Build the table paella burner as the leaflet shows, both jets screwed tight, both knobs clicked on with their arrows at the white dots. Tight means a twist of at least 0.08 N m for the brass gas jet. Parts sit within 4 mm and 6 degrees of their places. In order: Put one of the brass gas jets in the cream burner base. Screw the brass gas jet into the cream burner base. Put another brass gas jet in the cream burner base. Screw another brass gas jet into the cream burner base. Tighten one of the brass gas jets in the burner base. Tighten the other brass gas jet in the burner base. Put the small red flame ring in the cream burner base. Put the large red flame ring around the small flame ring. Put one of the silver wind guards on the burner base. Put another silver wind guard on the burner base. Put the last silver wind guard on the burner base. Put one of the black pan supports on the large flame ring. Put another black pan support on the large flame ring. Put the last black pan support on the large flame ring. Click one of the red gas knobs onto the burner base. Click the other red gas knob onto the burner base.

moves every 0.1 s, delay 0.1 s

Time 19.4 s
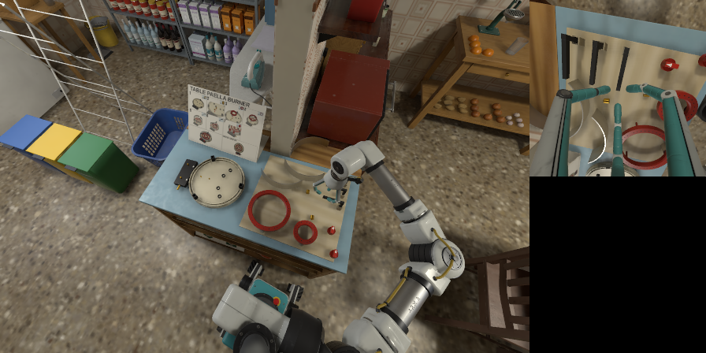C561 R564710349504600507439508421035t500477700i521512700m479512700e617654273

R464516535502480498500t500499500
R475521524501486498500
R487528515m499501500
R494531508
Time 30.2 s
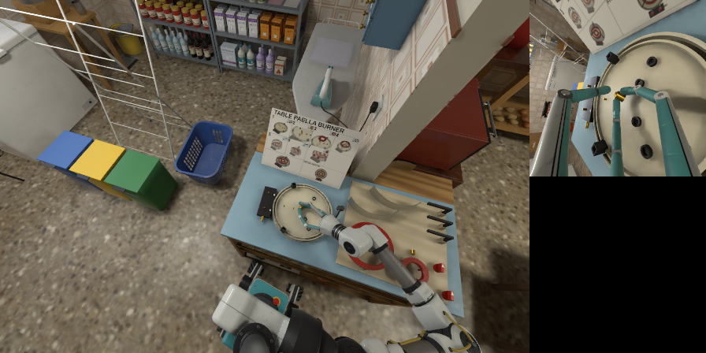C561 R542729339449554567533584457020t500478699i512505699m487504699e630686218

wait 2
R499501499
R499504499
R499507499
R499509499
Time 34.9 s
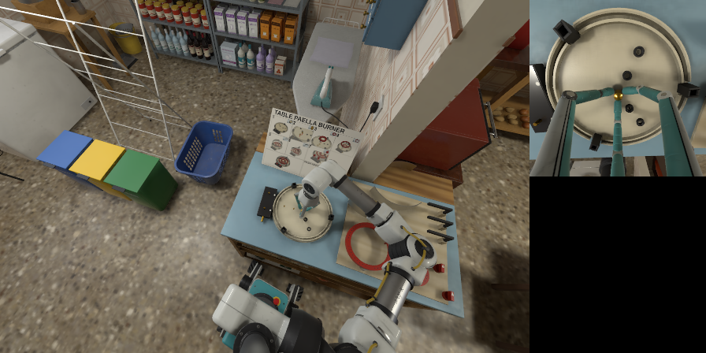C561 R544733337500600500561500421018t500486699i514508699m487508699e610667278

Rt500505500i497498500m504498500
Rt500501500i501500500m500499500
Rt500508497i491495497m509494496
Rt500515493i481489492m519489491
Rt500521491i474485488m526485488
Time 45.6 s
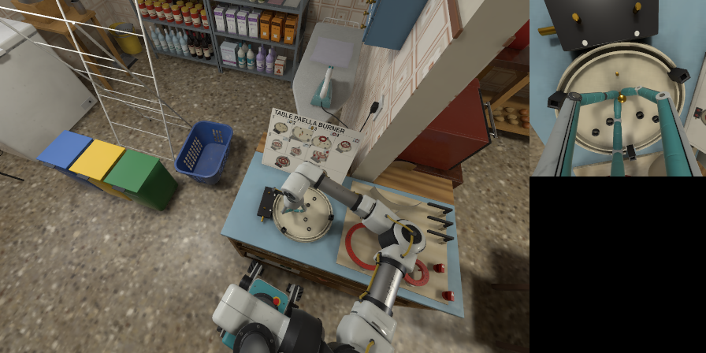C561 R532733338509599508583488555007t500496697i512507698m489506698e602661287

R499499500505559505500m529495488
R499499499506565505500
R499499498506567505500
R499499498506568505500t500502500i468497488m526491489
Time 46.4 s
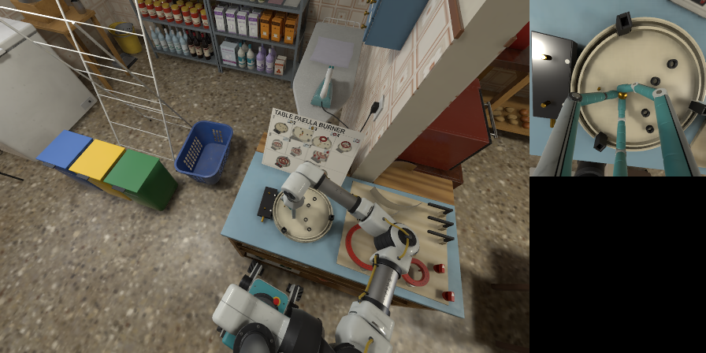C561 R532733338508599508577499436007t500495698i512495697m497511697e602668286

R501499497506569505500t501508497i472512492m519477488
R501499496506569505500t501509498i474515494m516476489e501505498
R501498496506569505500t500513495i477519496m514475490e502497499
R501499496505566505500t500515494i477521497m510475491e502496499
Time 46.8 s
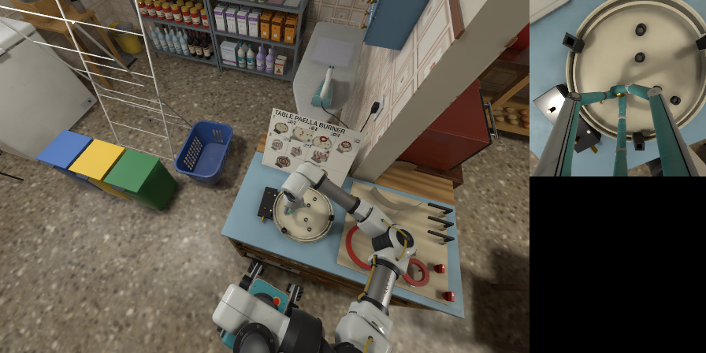C561 R532733338508599509512508401008t500494698i507486693m503509695e602671285

R502499495504554504500t501516493i478522497m509475491e502498499
R502499494503541503500t501516493m507474491
R503498493502531502500i484512497m508485494
R503498492501526502500
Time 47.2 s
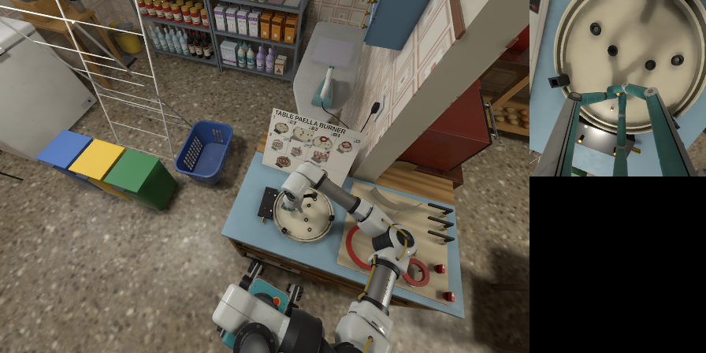C561 R532734339508599509452512413009t500496697i504481692m506507695e602670285

R500498497500493499500
Rt500513496i485512498m507483494
hold
Ri486510499m507482494
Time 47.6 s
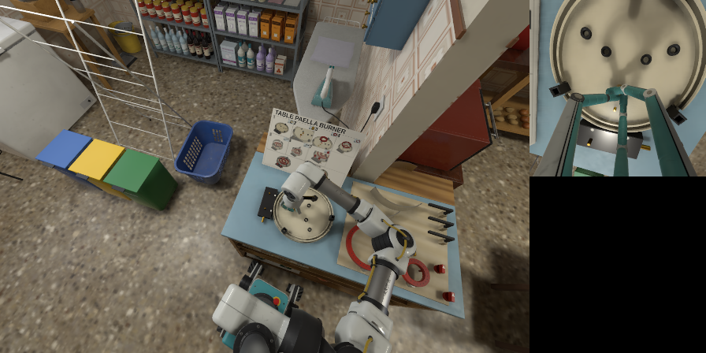C561 R532733339508599509445512417011t500504694i499482690m510508694e602671285

Rt500510496i486509498m507482494
R500499499500501500500
Rt500511496i485508497m508481493
Rt500510496
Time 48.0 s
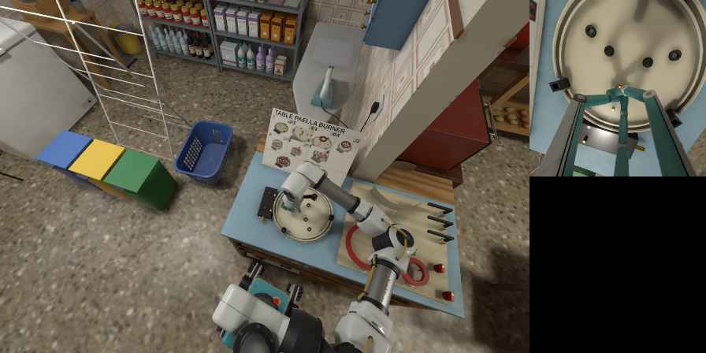C561 R532733340508599510449512415013t500506695i498483691m513508694e601670286

Rt500503499i490508500m499485498
Rt500493503i500512504m485494506
R499499500t500492504i501513505m484494507
Rt500491505i504515506m482496508
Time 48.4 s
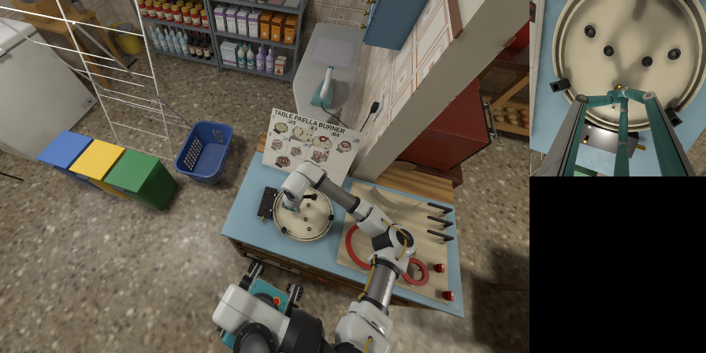C561 R531733340508599510448512415017t500510694i496485692m520503690e601670286

Rt500490505i506516507m480497508
Rt500489504i506517506m479497507
Ri507514506m482500507
Rt500487503i509516505m481500506
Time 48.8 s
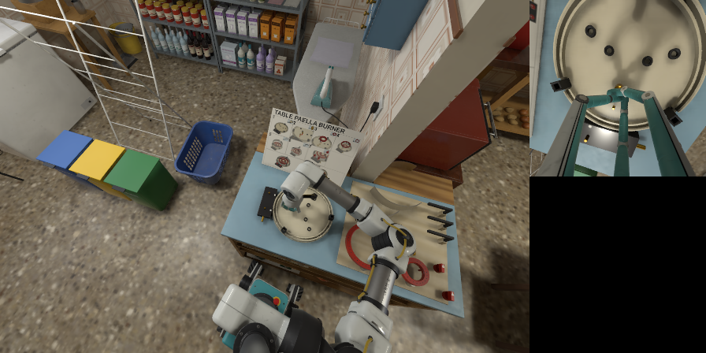C561 R531733340508599510448512415014t500507696i498484694m516506693e601670287

Rt500481504i515520506m476503506
Rt500476503i519523505m474505504
Rt500476504i520524506m474505504
Rt500478504m481501503
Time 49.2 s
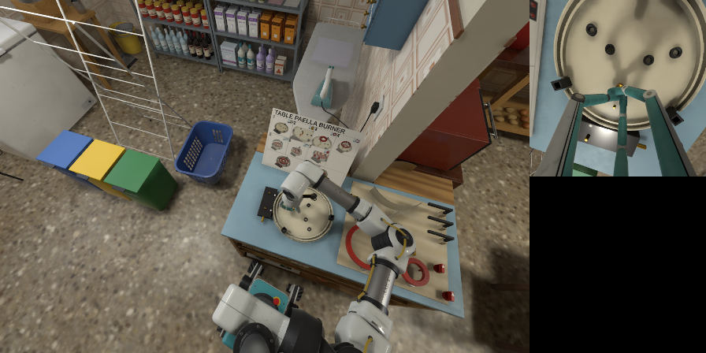C561 R531733340507599510448512415006t500501695i501484693m502510697e601670286

Rm493498500
Rm497498500
Ri516525508
Ri518531509
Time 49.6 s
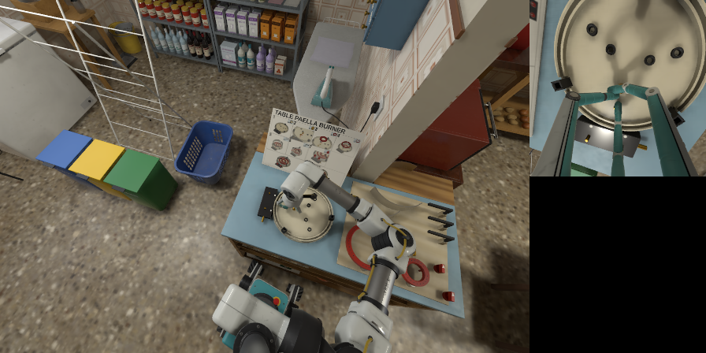C561 R531733340508599510448513415016t500496695i505481691m483510699e601670286

Ri512528508
Ri512530507
Ri506527505
Ri498507500
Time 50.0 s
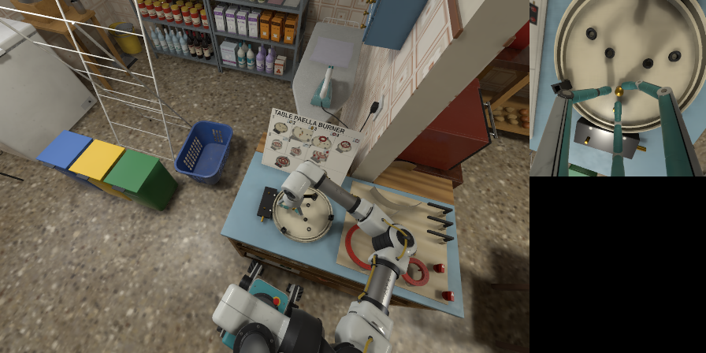C561 R531733340508599510448512415030t500480699i522509700m483510699e601670286

Ri495497499
Ri494493499
hold
hold
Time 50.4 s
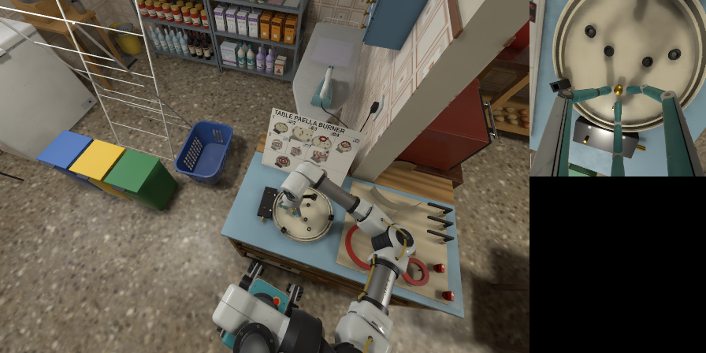C561 R531733340508599510448512415030t500480699i519513700m483510699e600670287

hold
hold
R507498500494498504500
R513498500490498507500
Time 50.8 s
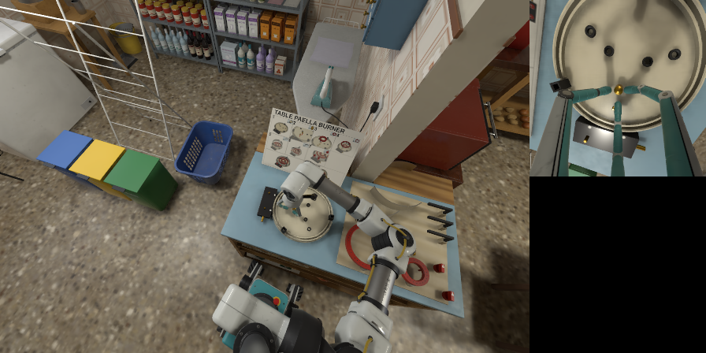C561 R531733340508599510448512415028t500480699i518510700m483510699e600670287

R514498500490498507500
R508498500494499505500
R502498499
hold
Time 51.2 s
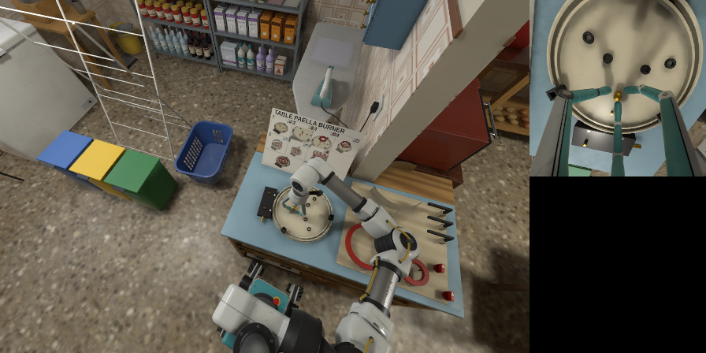C561 R534733339500600500450500414028t500479699i518510700m483510699e603671284

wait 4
R499500499
hold
hold
R499499500500498500500t500502500i497498499m502499500
R499499500500495499500t500508498i490494497m509494497
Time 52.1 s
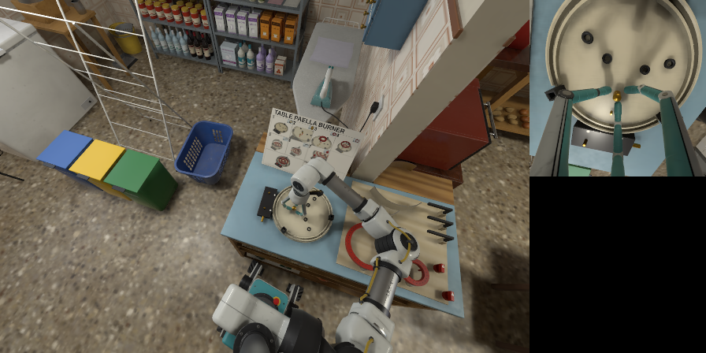C561 R535733339500600500450500414028t500480699i518510700m483510699e603672284

R499499500500487499500t500502499i497498499m502498499
R499499499500477500500t500508498i490494497m510494497
R499499499500460500500t500497502i505503502m498502502
R499499499500444500500m497502502
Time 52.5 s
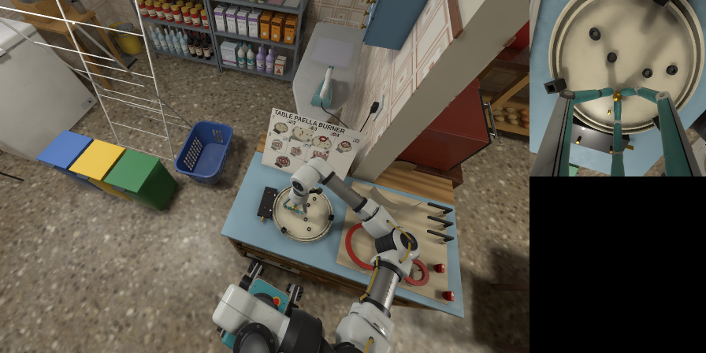C561 R535733339500600500465500406014t500486698i510506698m487507698e603671284

R499499499500432500500
R499499500500427500500
R499498500500425500500m500500499
R499498500500424500500
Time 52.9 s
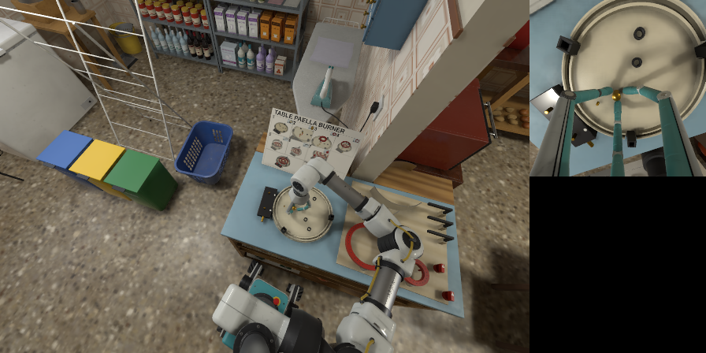C561 R535733339500600500535500406024t500482700i516509700m484509700e604668284

R499499499500424500500
R499499499500423500500
R499499499500423500500
R499499500500423500500
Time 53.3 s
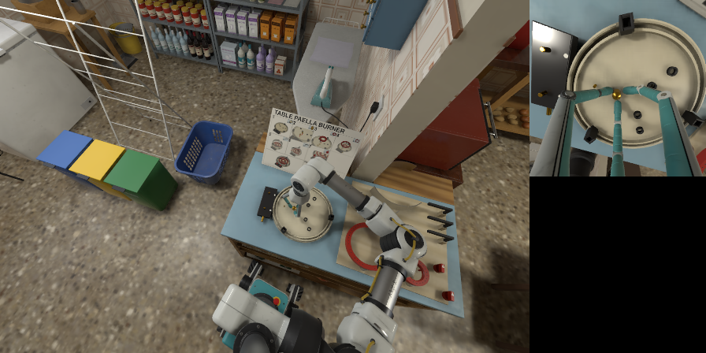C561 R535733339500600500593500464023t500482700i516509700m484509699e604665284

R499498500501424500500
R499498500501424500500
R499499499500424500500
R499499500500423500500
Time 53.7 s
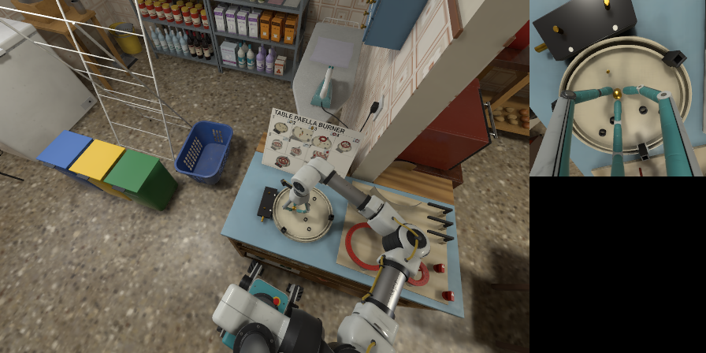C561 R535732339500600501589500545023t500482700i516509700m484509699e605663284

R499499500500423500500
R499498500500423500500
R499499499500424500500
R499499500500426500500
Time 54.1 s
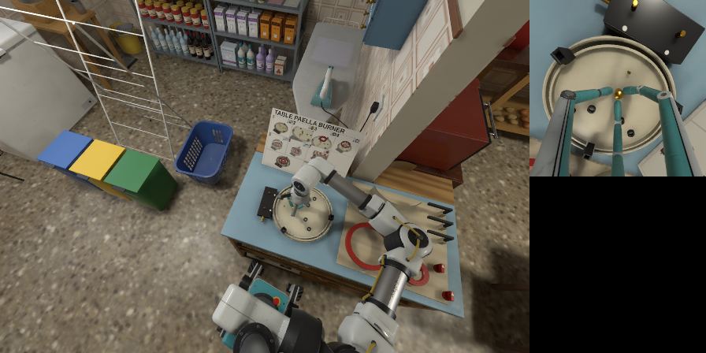C561 R535732339499600500525500597023t500482700i516509700m484509699e605661284

R498499500500437500500
R498499500500451500500
R498499499500461500500
R498499499500467500500
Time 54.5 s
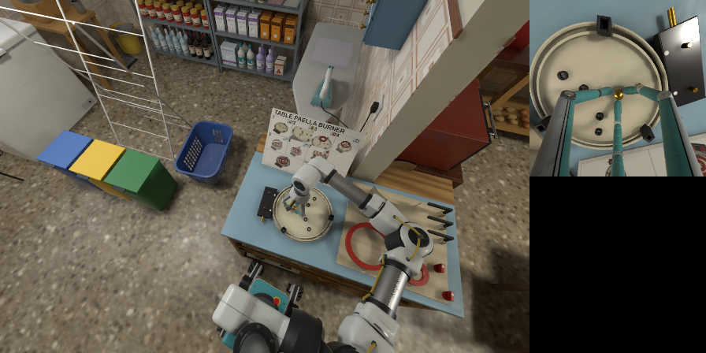C561 R535732339499600500459500591023t500482700i516509700m484509699e605659285

R499499499500475500500e500474502
Re500470502
R500498500
R499499500500498500500
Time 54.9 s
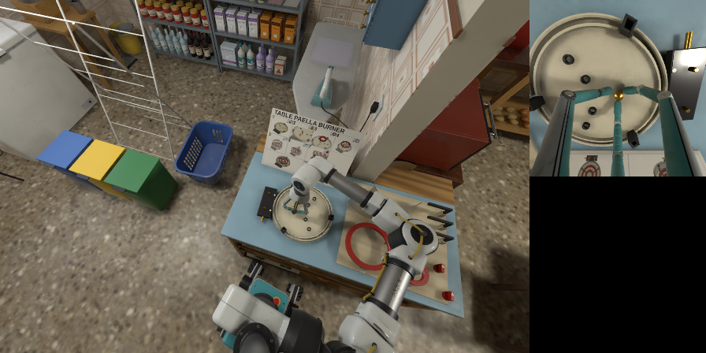C561 R535732339499600500437500578023t500482700i516509700m484509699e605654285

hold
hold
hold
Rt500497500i502501500m498501501
Rt500495500i504502500m496502501
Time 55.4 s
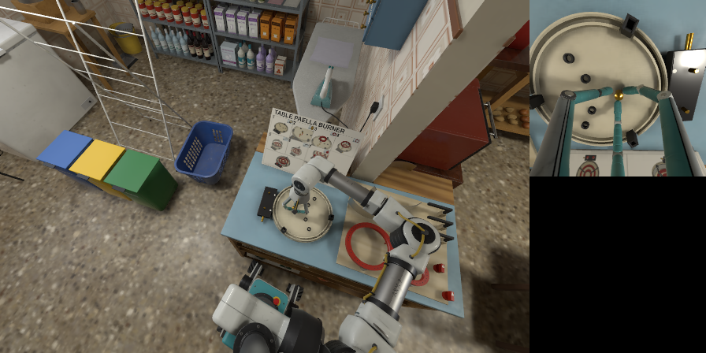C561 R535732339499600500436500577023t500482700i516509700m484509699e605651285

hold
Rm498501500
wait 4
R499497499
R499493499
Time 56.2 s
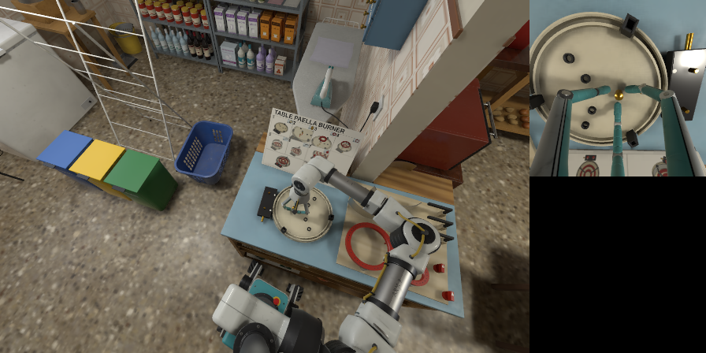C561 R535732339499600500437500577032t500477700i520511700m481511700e605651285

R500487499500501500500
R502480498500505500500
R507477497500511500500
R515480494500524500500
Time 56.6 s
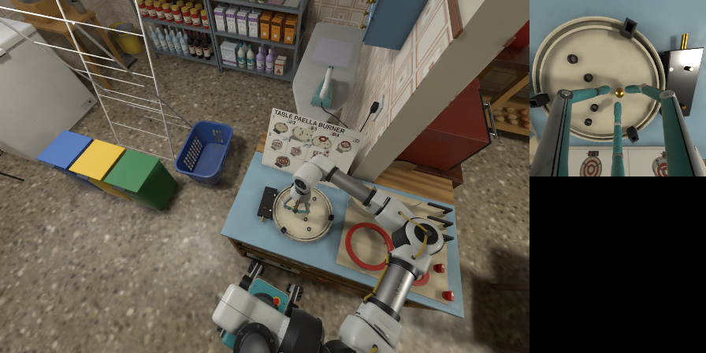C561 R535728339499600500439500579032t500477700i520511700m481511700e606650285

R523486490499536500500
R532491486499549500500
R537493484498558500500
R541494483498564500500e530496466
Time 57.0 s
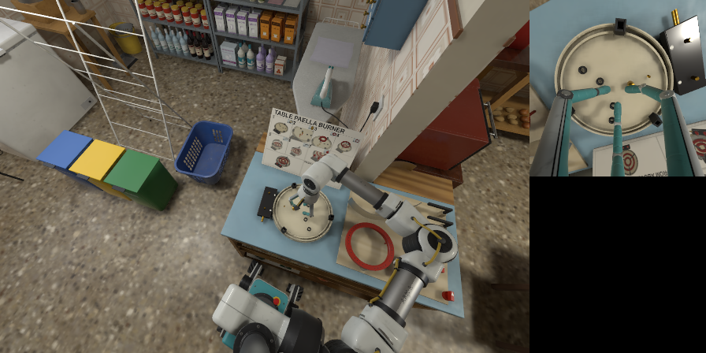C561 R543724336499600500475500597032t500477700i520511700m481511700e611647280

R543495482498567501500e529496464
R543495482498568501500
R543496481497568501500
R543495482497567500500
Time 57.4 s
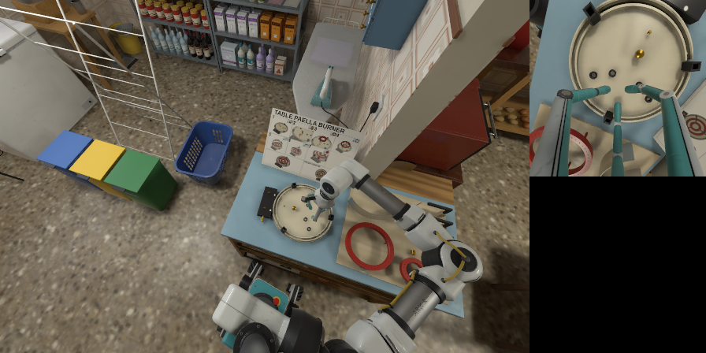C561 R557723330497600499546502589032t500477700i520511700m481511700e620646269

R543495482496567500500
R543495482496567500500e521497461
R543495482496568500500e520496460
R543495482496568500500
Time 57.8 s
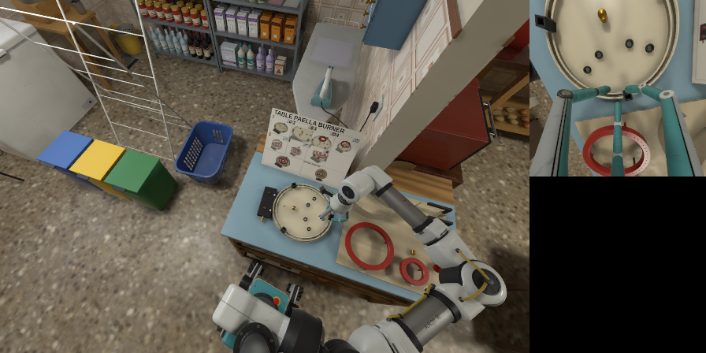C561 R571722324495600498594505534032t500477700i520511700m481511700e627646257

R543495482496568500500
R543495482496568500500
R540495483496563499500
R528496487497545499500
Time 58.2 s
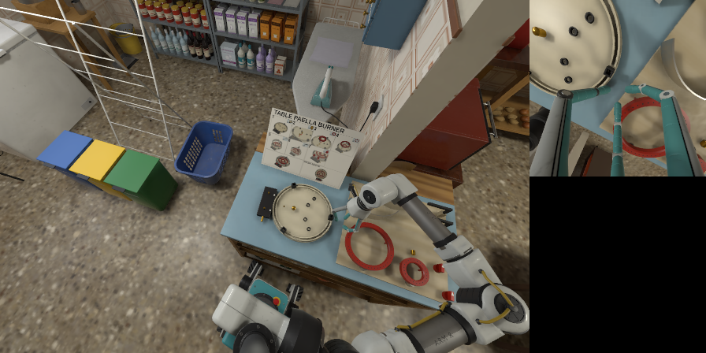C561 R584720318493600498592506461032t500477700i520511700m481511700e632645244

R515497493
hold
R500498499499503500500
hold
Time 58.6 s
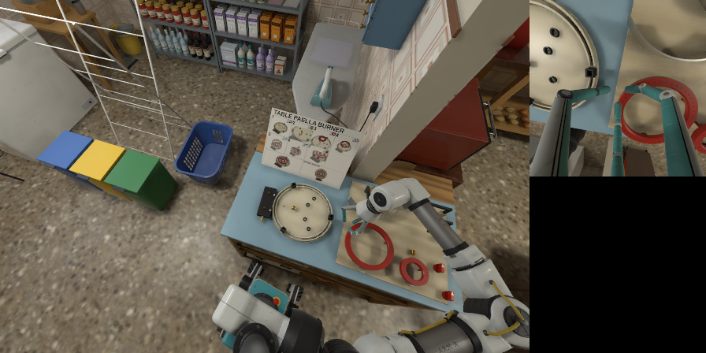C561 R590719316493600498576504435032t500477700i520511700m481511700e634645238

hold
R512498494498520500500e503498488
R526497489497541500500e506497475
R538495484496558499500e507497468
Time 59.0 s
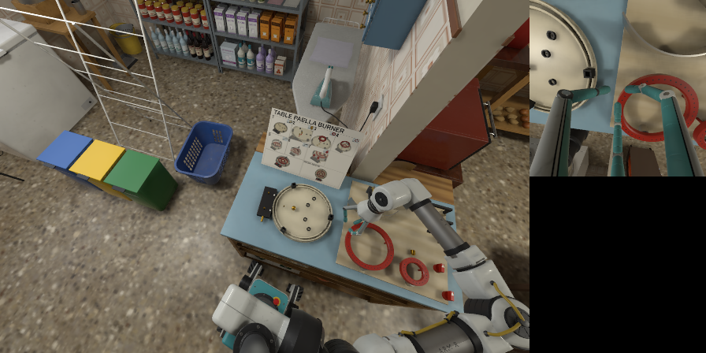C561 R592719315493600497569503428032t500477700i520511700m481511700e634645237

R542495482495564499500e507499465
R543495482494566499500e506500466
R543495482494567499500e505501467
R543495482494568499500e504501469
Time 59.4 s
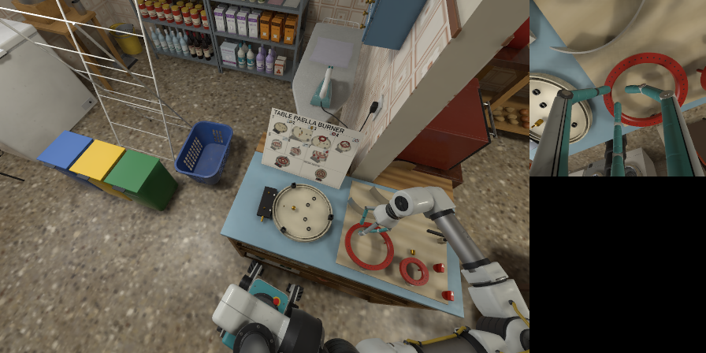C561 R605718310491600498507498400032t500477700i520511700m481511700e636644227

R543495482494568499500e503501470
R543494482493567499500e502500473
R543494482493567499500e501499476
R543494482493567499500e500498478
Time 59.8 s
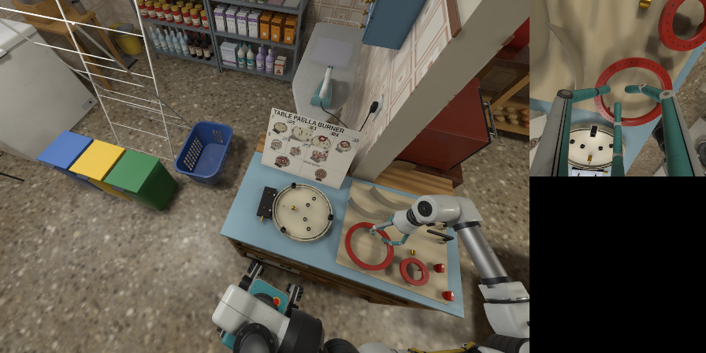C561 R619716304490599498437492423032t500477700i520511700m481511700e636643218

R543495481493567499500
R543495481492567499500
R543496481492567499500
R543495482492567499500
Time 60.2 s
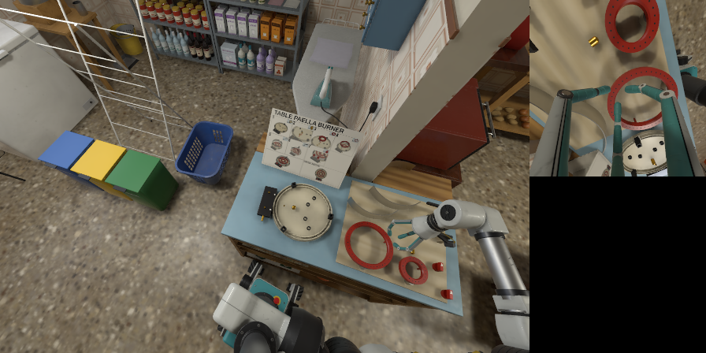C560 R633717299489599498402489486032t500477700i520511700m481511700e637645212

R543496482492567498500
R543501482491567498500
R542509483491566498500
R539519483492562499500e501504497
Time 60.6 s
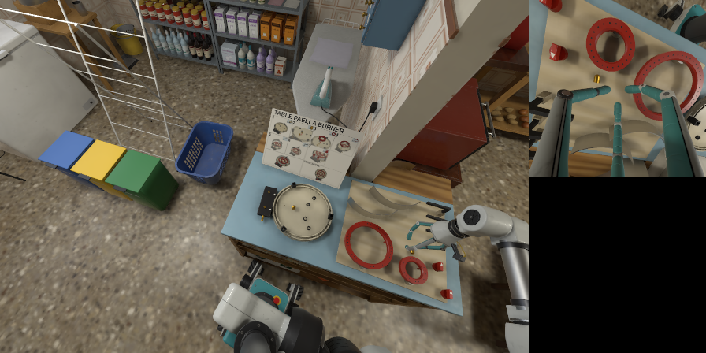C560 R647717294488599497418492557032t500477700i520511700m481511700e637645209

R535526485493555499500
R527525488494542499500
R518519492496530499500
R509511495498517499500
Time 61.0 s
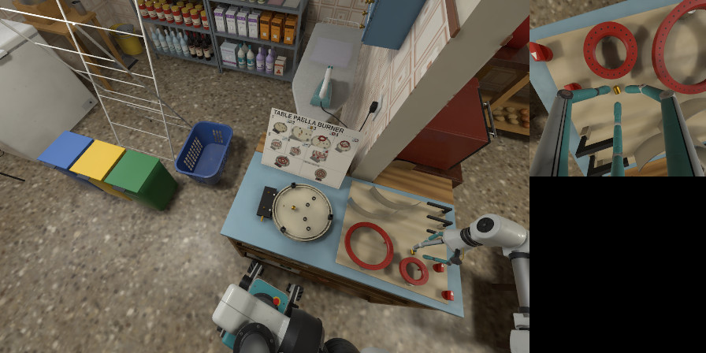C560 R658723288486599496463498593032t500477700i520511700m481511700e636645206

hold
hold
hold
hold
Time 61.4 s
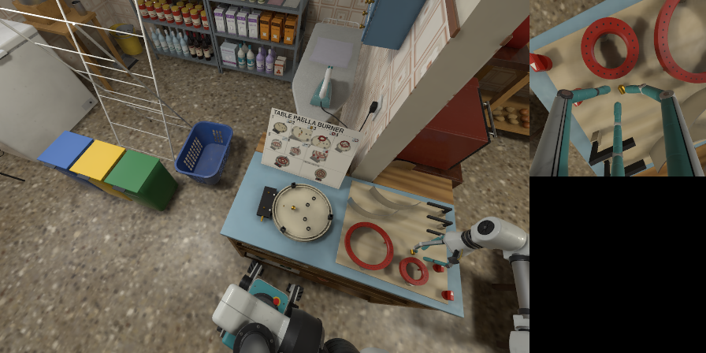C560 R660725287487599497473500596032t500477700i520511700m481511700e636646206

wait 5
R498498500
hold
hold
R497499499499502500500
R495502499499504500500
R494507499499505500500
R493513498500505500500
